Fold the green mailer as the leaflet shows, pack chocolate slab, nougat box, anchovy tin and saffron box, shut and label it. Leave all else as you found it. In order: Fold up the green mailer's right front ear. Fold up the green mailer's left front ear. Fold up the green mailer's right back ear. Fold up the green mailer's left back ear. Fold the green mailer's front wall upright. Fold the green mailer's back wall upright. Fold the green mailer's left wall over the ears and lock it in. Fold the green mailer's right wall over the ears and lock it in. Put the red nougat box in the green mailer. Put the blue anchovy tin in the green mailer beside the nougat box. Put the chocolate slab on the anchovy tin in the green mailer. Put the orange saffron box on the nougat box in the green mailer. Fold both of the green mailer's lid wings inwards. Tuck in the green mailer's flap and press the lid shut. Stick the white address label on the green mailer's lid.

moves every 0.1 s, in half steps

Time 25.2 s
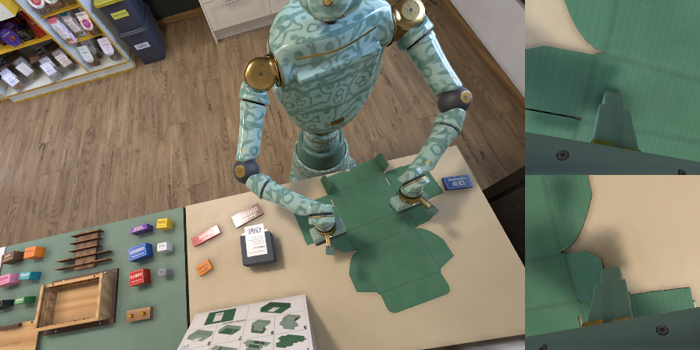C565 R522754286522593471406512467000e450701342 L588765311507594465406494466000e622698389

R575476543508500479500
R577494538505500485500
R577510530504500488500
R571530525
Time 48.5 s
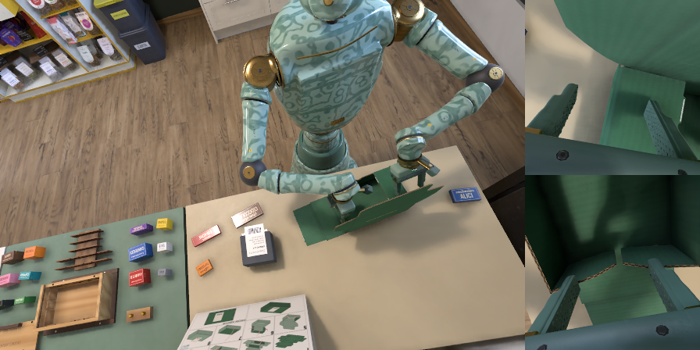C565 R528749321500600500535500406077e457694337 L590744330517588455406500465075e639685397

L483542492
L487526494
hold
hold
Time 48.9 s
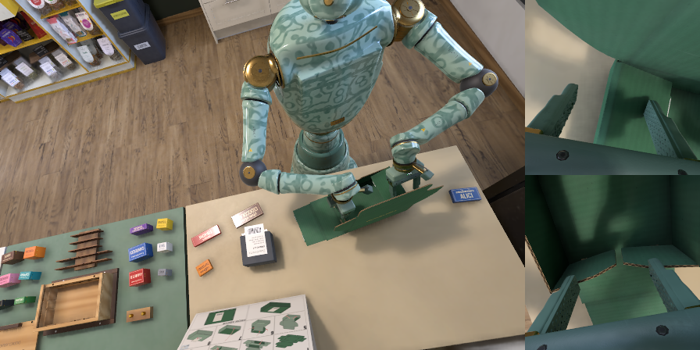C565 R528749321500600501535501406077e457694337 L587748329517587454406500465075e636688396

L501506497500500500471
hold
L502504499502500499500
hold
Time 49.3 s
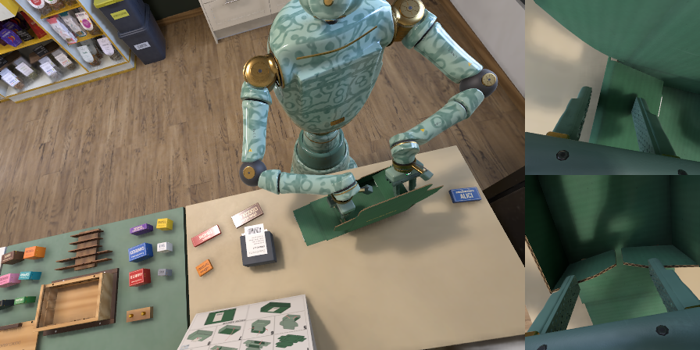C565 R528749321500600501535501406077e457694337 L587749329517587454406500465046e636689395

L499504498
L487504494
L475510490
L480526491502500499497
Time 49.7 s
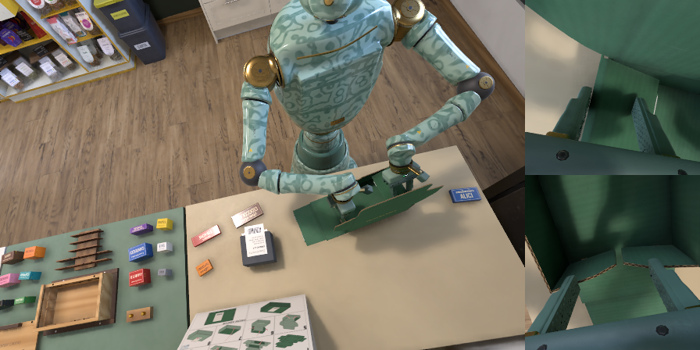C565 R528749321500600501535501406077e457694337 L585749328517587454406500465047e634689394

L493542497500500500493
L505552501
R499520498 L505560501501502502494
L510552501
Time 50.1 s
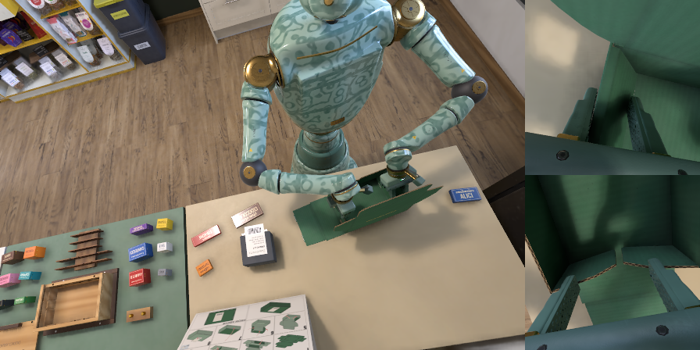C565 R528749321500600501536501407078e457694337 L585760328517587454406500466035e632694395

L511540503503500501490e500510507
L515520505500498500484e506500506
L519516507502498499490
L520518506505498497490
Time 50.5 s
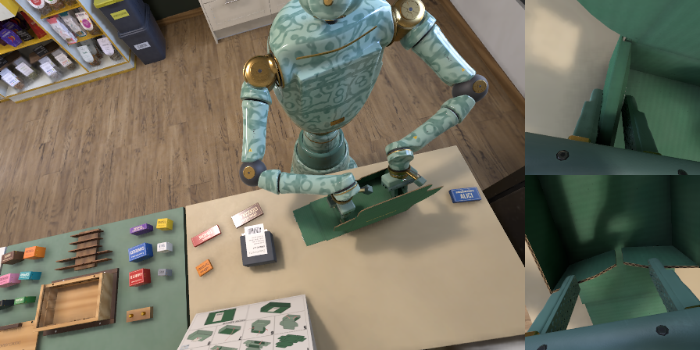C565 R528749321500600501535501406077e457694337 L586762329514587453406497466023e634695397

L520518506506498494490
L520518506506498494490
L515516505506498494492
L515516505504498495492
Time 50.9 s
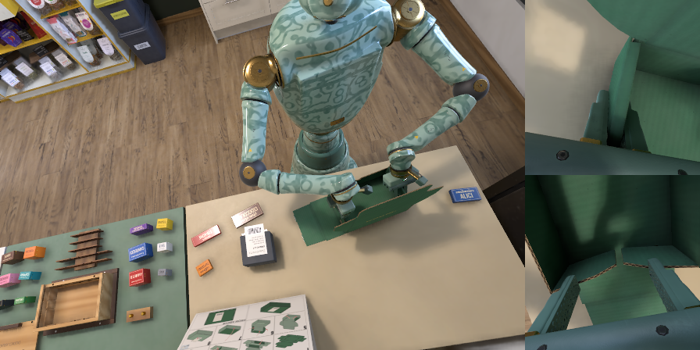C565 R528749321500600501535500406077e457694337 L588762329515587453406498466010e634695397

L509514504505498497495
L509514504505498497495
hold
hold
L508518502503498498508
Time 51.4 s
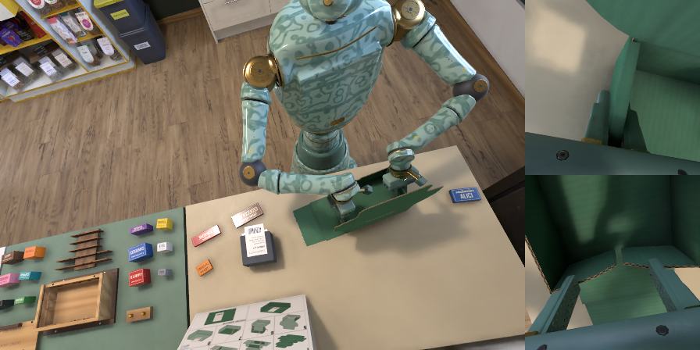C565 R528749321500600501535500406077e457694337 L588762329516587453406499466009e634695397

L505522501
L504524500502496499500
L504526500502496499500
L504528500
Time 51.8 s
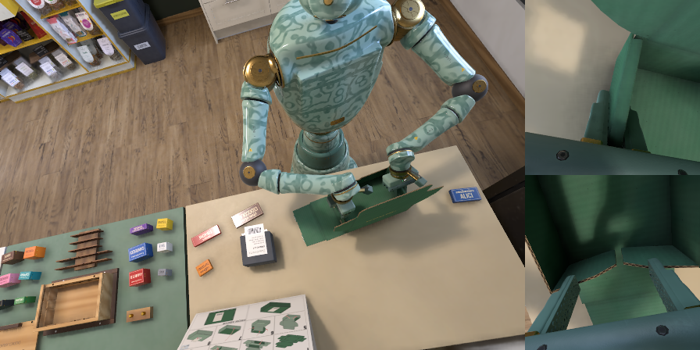C565 R528749321500600500535500406077e458694337 L588763330516588454406499467010e634695397

L504530500
hold
L506528499
L505530497
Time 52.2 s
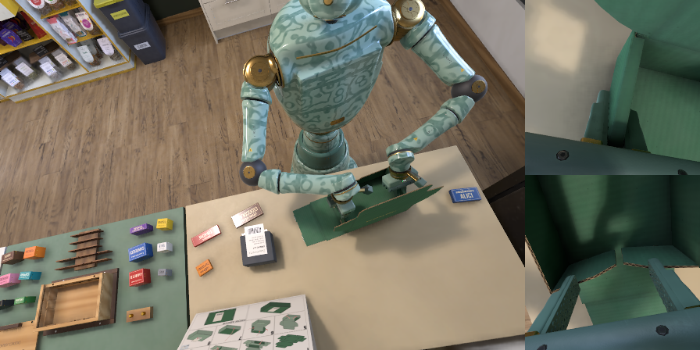C565 R528749321500600500535500406077e458694337 L587764330516588456406500466010e633695397

hold
L505530497
hold
hold
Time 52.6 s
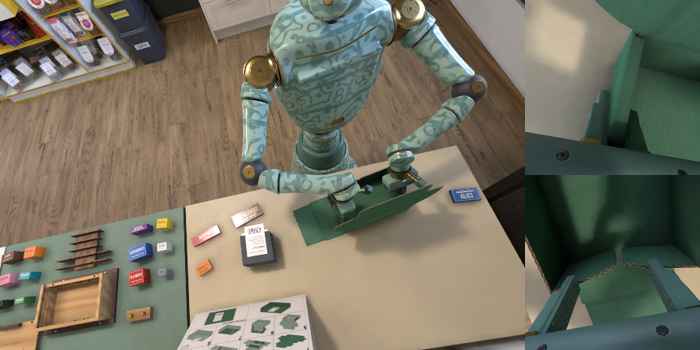C565 R528749321500600500535500406077e458694337 L587764330516588456406500466010e633695397

L505530497
R499506498 L505524497496498498490
R499484498 L505510497
R492470498499508498500 L505504497496498498510
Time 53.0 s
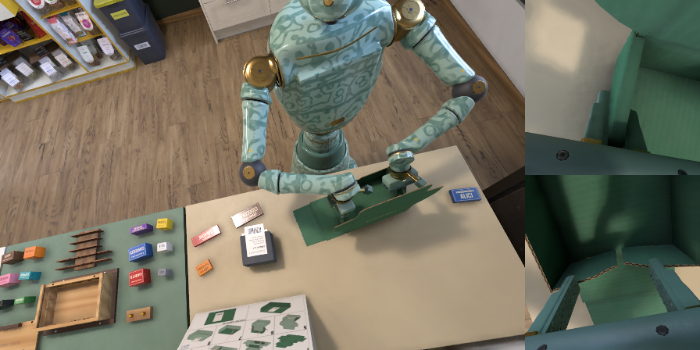C565 R528748321500600501535501406078e457694336 L587764330516588456406500466009e634696397

R480468498497524495500 L505502497496498498504
R466480497497534495500 L502508499
R456490489497538495500e450496514 L499518498
R451496485496538493500 L499524498
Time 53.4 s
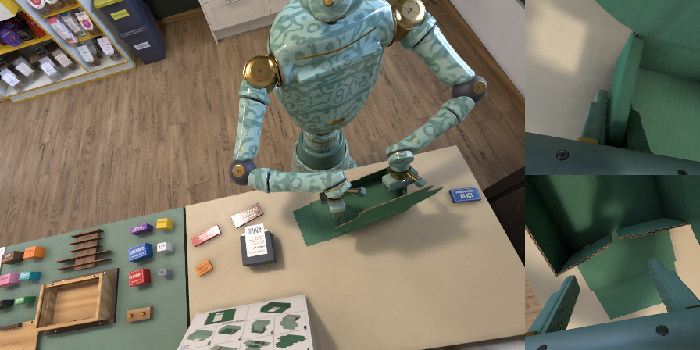C565 R521743320503600498513497401078e449691337 L588764329517588455406500466013e633696397

R450502484497538495500
R448504480499538494460
R448506480499538494460
R449504482497536495460
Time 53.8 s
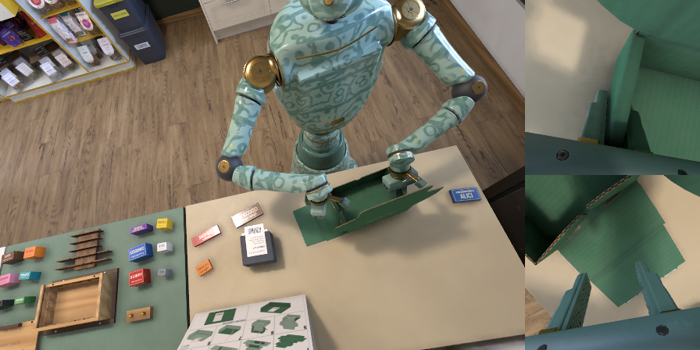C565 R510743316507600494485495401037e437690341 L587764330516589456406500466013e633696397

R451504481497536495463
R451504481497536495500
R450504479496538493500
R450510479498538492500
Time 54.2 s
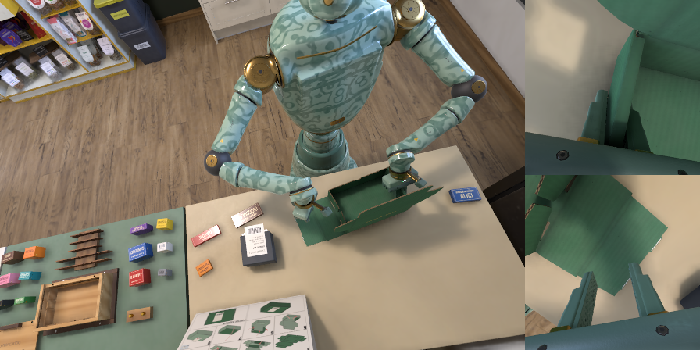C565 R499744313510599489458494410023e427688346 L587764330516589456406500466013e633696397

R454518479499538494500
R461528479497538495500
R469536477497536495500
R475544478497536495500
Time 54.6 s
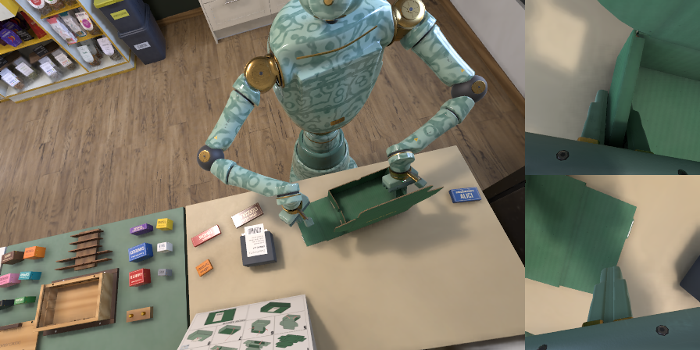C565 R491748309511598485436495423000e422688351 L587764330516589456406500466013e633696397

R483548480496538493500
R487548482496538493500
R491544485497538495500
R492536486497538495500
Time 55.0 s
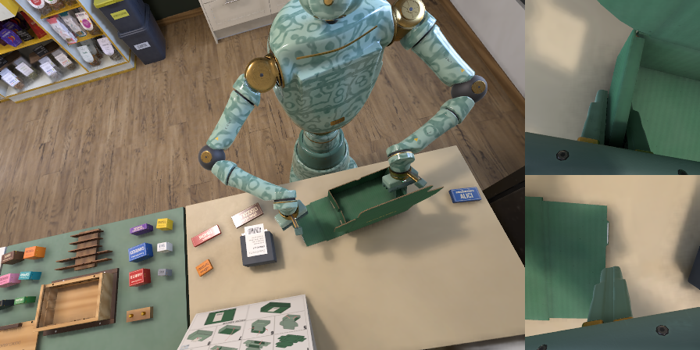C565 R487759304510597479415497447000e421692353 L587764330516589456406500466013e633696397

R495530489496538493500
R498518492497528495500
R498508497499512498500
hold
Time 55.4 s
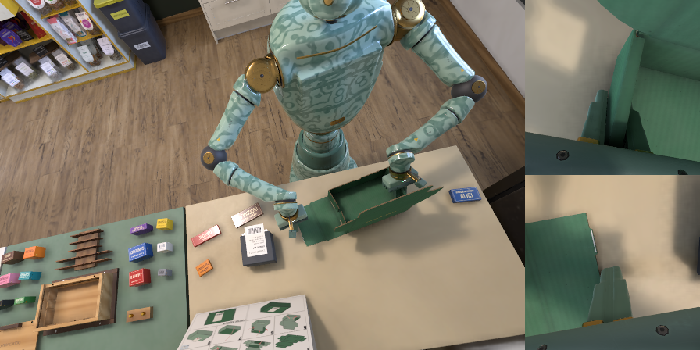C565 R487763303509597476406500465000e422694354 L587764330516589456406500466013e633696397

hold
R500514496
R500526496
R510520501
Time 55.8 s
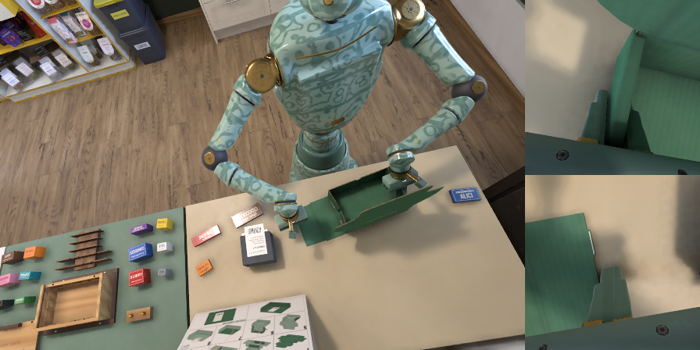C565 R486766303509597476406500465000e423695354 L587764330516589456406500466013e633696397

R516506504500502500500
R516500504
R510498501
R507492500502500496500
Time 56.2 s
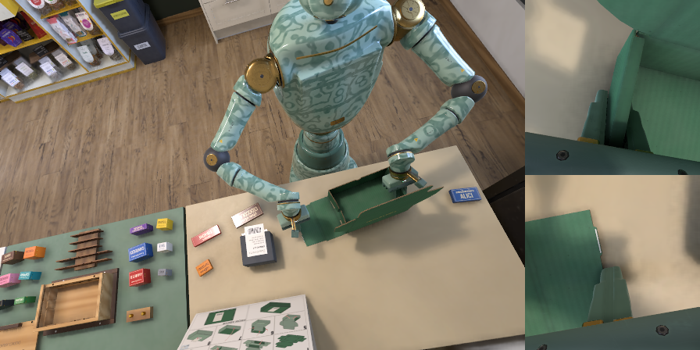C565 R488767303508597475406499466000e424696353 L587764330516589456406500466013e633695397

R507484500503500493500
R510474501504498491500
R514468503504498488500
R519462505505500485500
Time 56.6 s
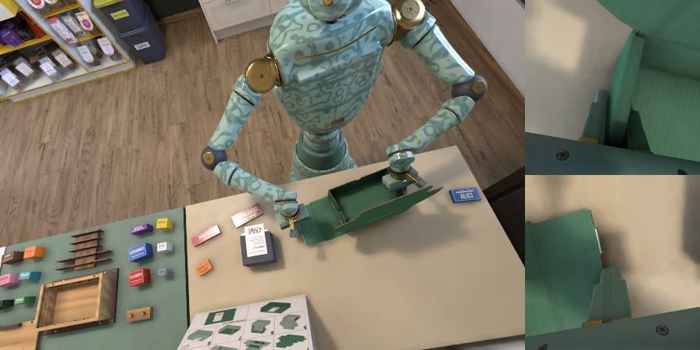C565 R489761304513597477406505466000e422694354 L587764330515589456406500466013e633695397

R525462506506500482500
R530464507506500482500
R533472508506500482500
R523492503509498476500
